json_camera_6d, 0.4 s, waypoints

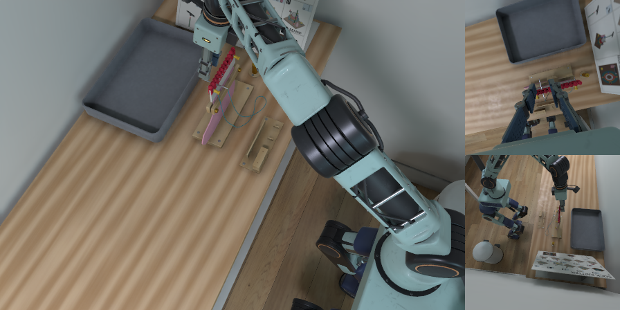R -54 -209 1000, -15 36 92, 42 -82 39, 33. Base. Camera 1825, -3 -45 -89
{"arm": {"position": [-0.054, -0.209, 1.000], "rotation": [-0.893, -0.449, 0.031, 0.424, -0.817, 0.391], "gripper": 0.033}, "base": [0.000, 0.000, 0.000]}

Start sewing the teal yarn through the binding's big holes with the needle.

{"arm": {"position": [-0.067, -0.192, 1.030], "rotation": [-0.892, -0.452, 0.023, 0.424, -0.816, 0.392], "gripper": 0.018}, "base": [0.000, 0.000, 0.000]}
